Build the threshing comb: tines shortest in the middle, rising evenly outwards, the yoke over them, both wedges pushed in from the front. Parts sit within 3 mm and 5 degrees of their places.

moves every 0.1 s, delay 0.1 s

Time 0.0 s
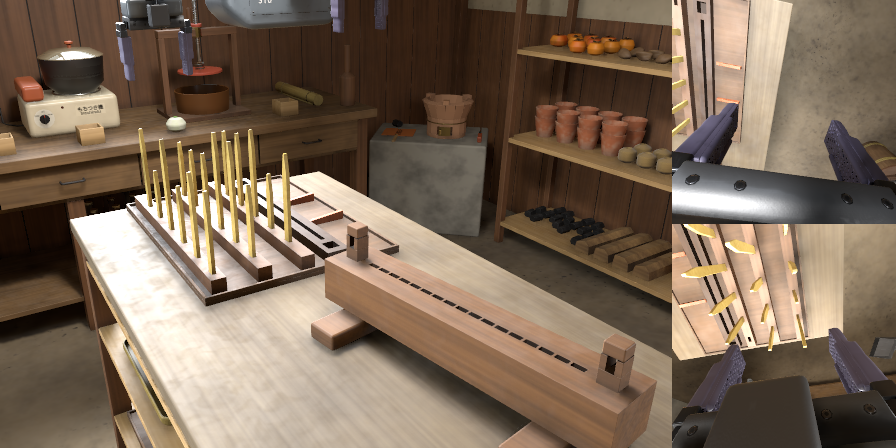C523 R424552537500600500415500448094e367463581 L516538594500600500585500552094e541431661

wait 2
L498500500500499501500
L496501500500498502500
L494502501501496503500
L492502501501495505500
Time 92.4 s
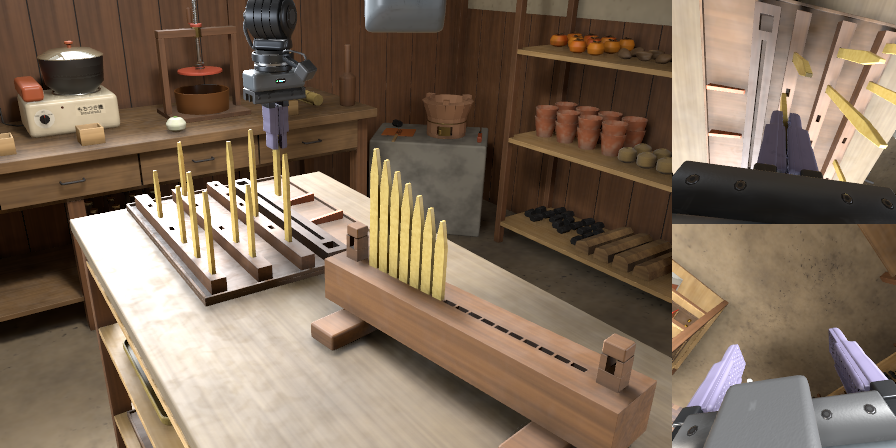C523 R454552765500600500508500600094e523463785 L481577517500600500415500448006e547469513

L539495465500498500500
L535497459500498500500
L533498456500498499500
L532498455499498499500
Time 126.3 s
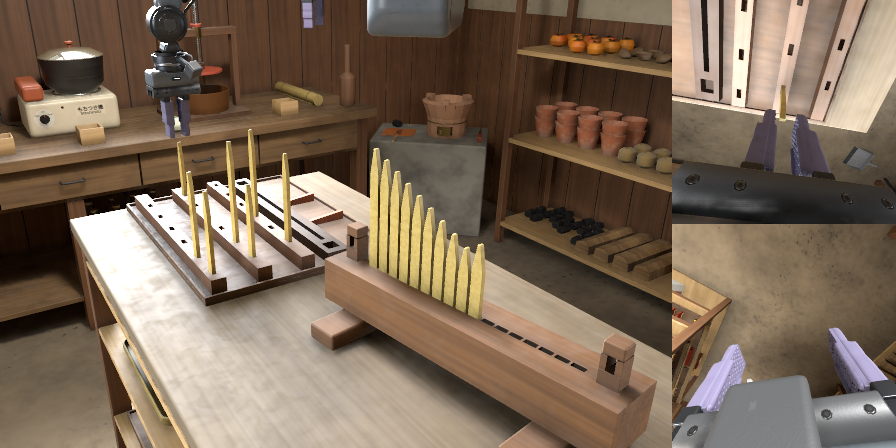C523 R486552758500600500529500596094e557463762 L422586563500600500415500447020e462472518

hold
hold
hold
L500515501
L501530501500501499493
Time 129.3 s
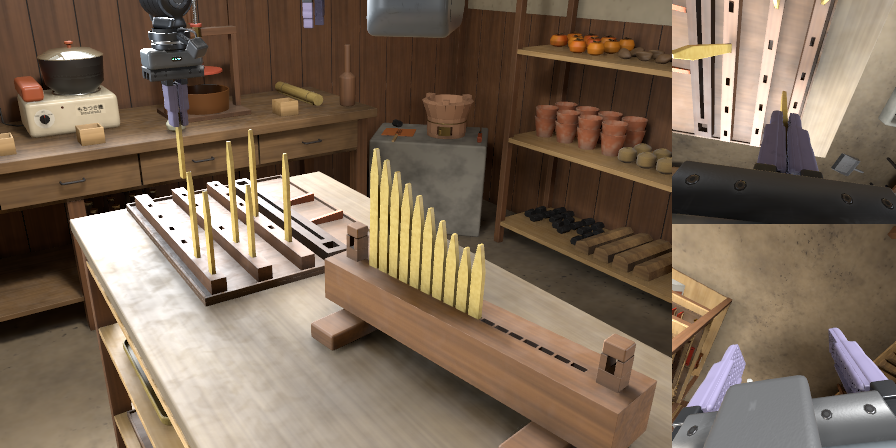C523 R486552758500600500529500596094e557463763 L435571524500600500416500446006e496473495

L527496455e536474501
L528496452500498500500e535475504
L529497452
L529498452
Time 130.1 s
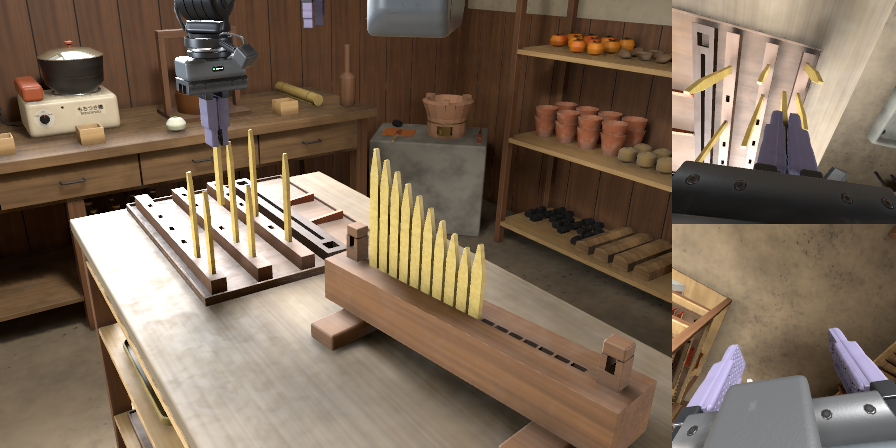C523 R486552758500600500529500596094e557463763 L461570483500600500418500443006e522457498

L534500457
L536500460
L538500461500499500500
L539500462
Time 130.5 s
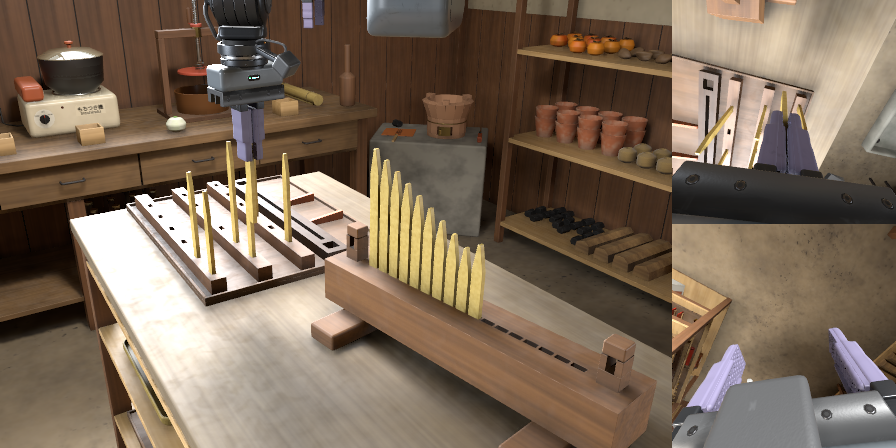C523 R486552758500600500529500596094e557463763 L477570464500600500419500441006e529455500

L539500463499499499500
L539500462499498499500
L539500462
L539500462500499500500
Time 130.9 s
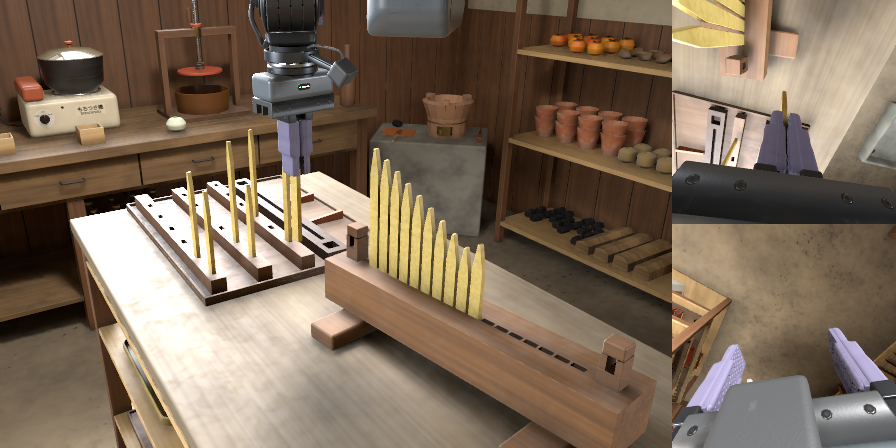C523 R486552758500600500529500596094e557463763 L497570446500600500420500440006e532456500

L539500462500499500500
L539500462
L539500462499499500500
L539500462499498500500
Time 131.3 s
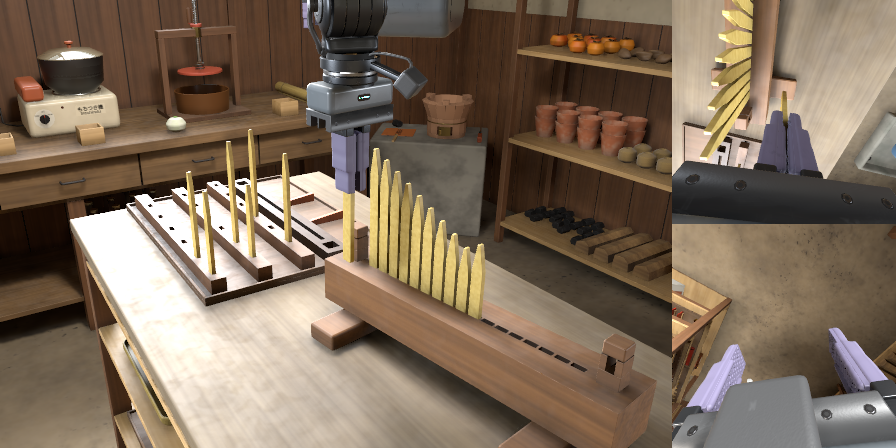C523 R486552758500600500529500596094e557463763 L512570431500600500421500439006e534461497

L539499462
L538500463500499500500
L539500464
L542501465499499500500
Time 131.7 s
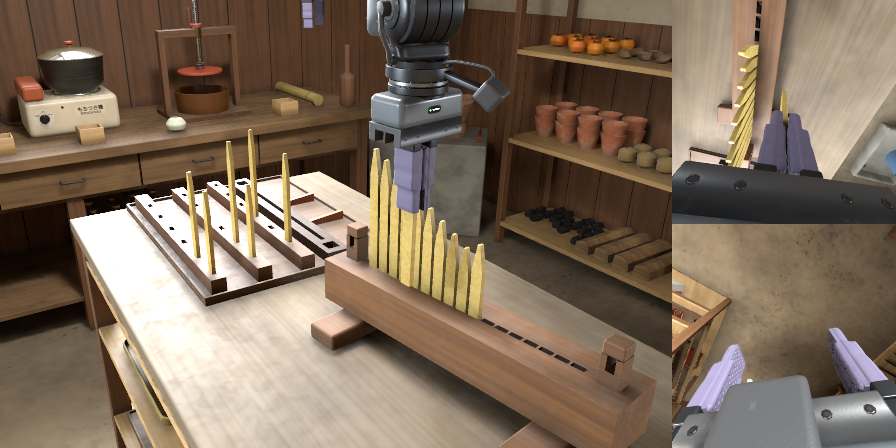C523 R486552758500600500529500596094e557463763 L530570414500600501422500437006e533472491

L541502474
L537504492499499499500
L531509506
L520516510500499500500
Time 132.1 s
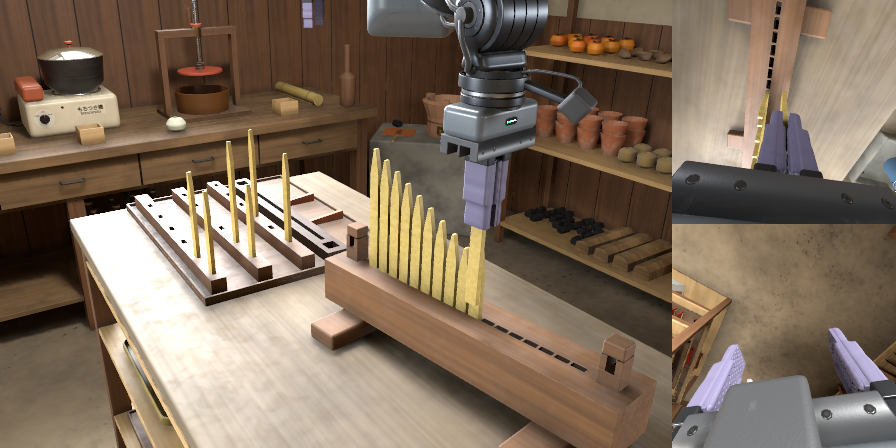C523 R486552758500600500529500596094e557463763 L547572409500600500423500436006e537479490

L510518509
L503512505
hold
hold
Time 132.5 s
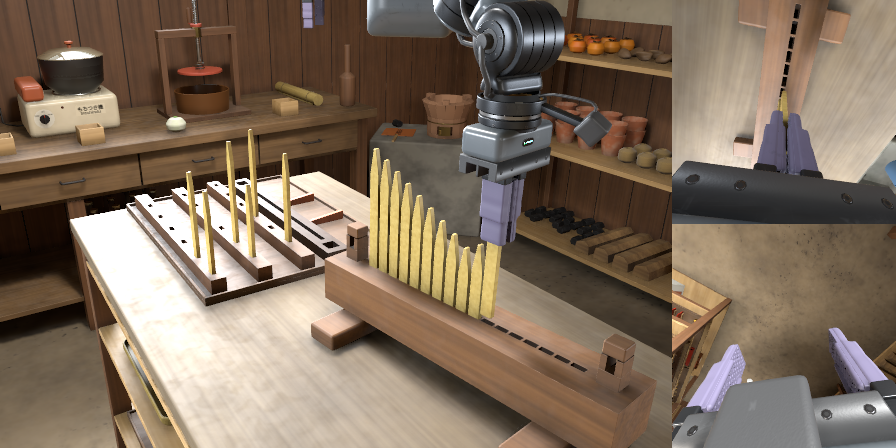C523 R486552758500600500529500596094e557463762 L549577412500600500423500436006e540480490

L500500500
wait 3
L501502501
L502503501500499500500
L501505501
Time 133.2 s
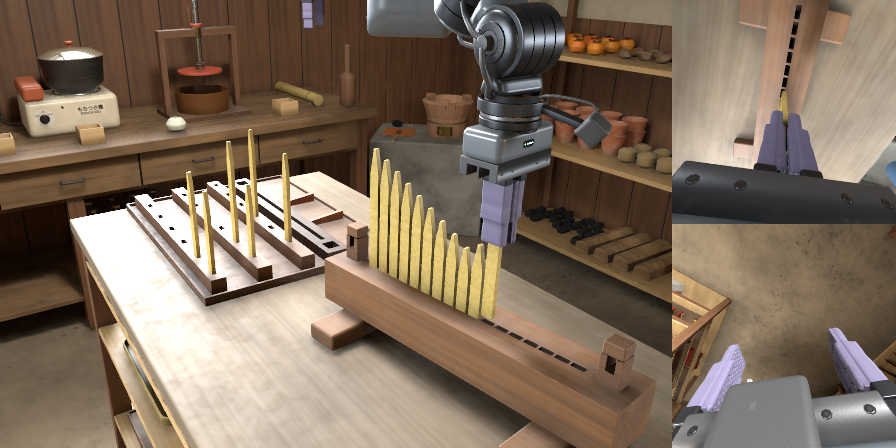C523 R486552758500600500529500596094e557463762 L550578412500600500424500435006e540481490

L500505500
L500506500
L500507500
hold
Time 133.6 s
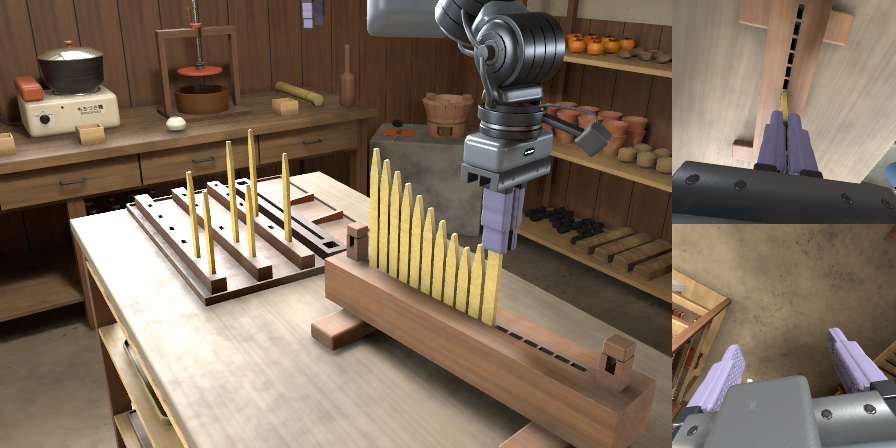C523 R486552758500600500529500596094e557463762 L550581412500600500424500435006e540482489

hold
hold
L500509500
L500517500
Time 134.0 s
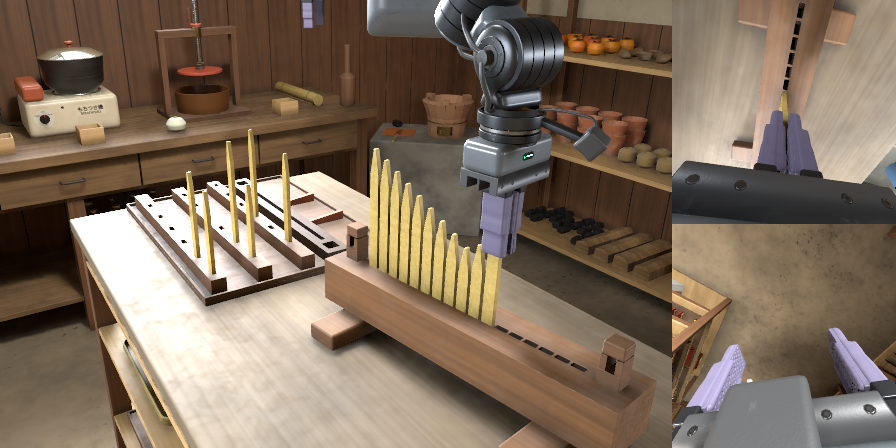C523 R486552757500600500529500596094e557463762 L550582412500600500424500435006e541484489

L500517500
L500512500500500500514
L500507500
hold
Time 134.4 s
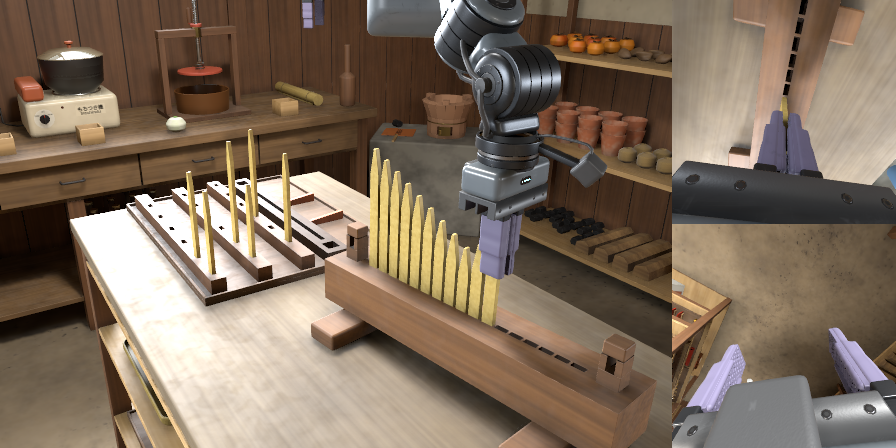C523 R486552758500600500529500596094e557463762 L550588412500600500424500435006e540488488

hold
hold
hold
L500497500
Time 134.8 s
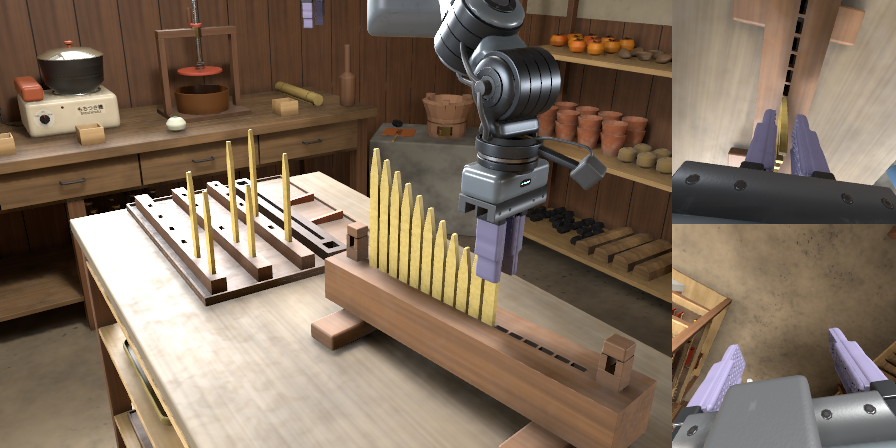C523 R486552758500600500529500596094e557463762 L550588412500600500424500435020e540488488

L500485500
L499472500
L497461501
L491458504500501500500
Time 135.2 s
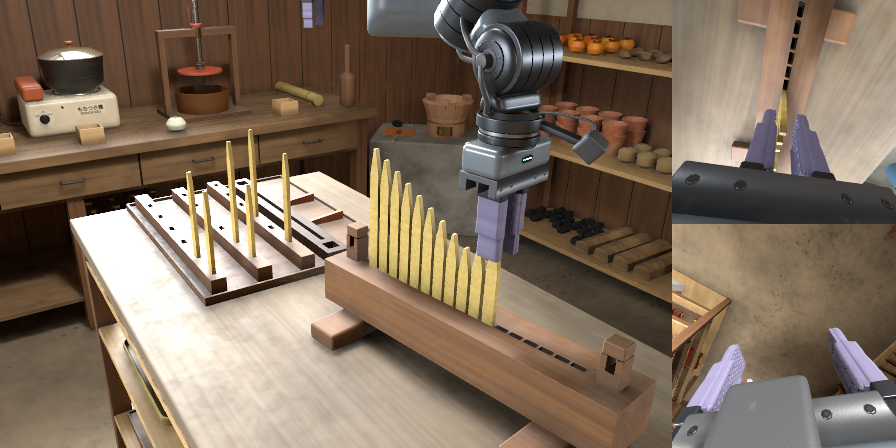C523 R486552758500600500529500596094e557463762 L549577412500600500424500435020e540479490

L478469510500502500500
L465484516501502500500
L457494521501503500500
L453498523500504500500
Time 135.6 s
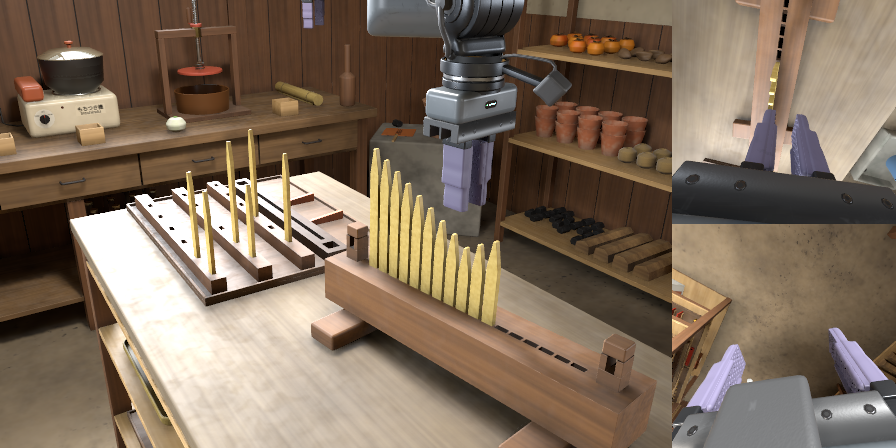C523 R486552757500600500529500596094e557463762 L532568420501600500421500439020e537467495

L452500525500503500500
L452501526500503501500
L453501527501503501500
L454500528501504500500
